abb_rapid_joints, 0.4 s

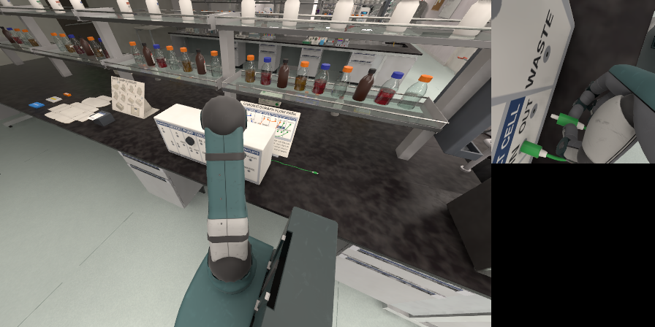R joints 64 28 132 -3 141, 278 -422 888, 67 -50 -55, -60 7 -80, 1, tips 17 35 106, 19 56 108, 7 46 62. Torso joints 642. Base. Head -66 46. Camera -27 99 1595, 29 -64 -72, -91 -41 0
MoveAbsJ [63.8,27.6,132.0,-3.0,141.0], vmax, fine, tool0;
g_MoveTo 1.4;
Set_thumb [17.0,34.5,106.3];
Set_index [19.3,56.3,107.8];
Set_middle [6.7,45.6,62.0];
Set_torso [641.8];
Set_base [0.0,0.0,0.0];
Set_head [-65.8,45.7];

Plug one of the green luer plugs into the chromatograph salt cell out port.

MoveAbsJ [64.7,29.2,128.3,0.0,139.8], vmax, fine, tool0;
g_MoveTo 0.0;
Set_thumb [19.7,43.5,101.4];
Set_index [20.3,49.2,103.7];
Set_middle [6.8,45.5,62.9];
Set_base [-0.1,0.0,0.0];
Set_head [-65.7,45.7];
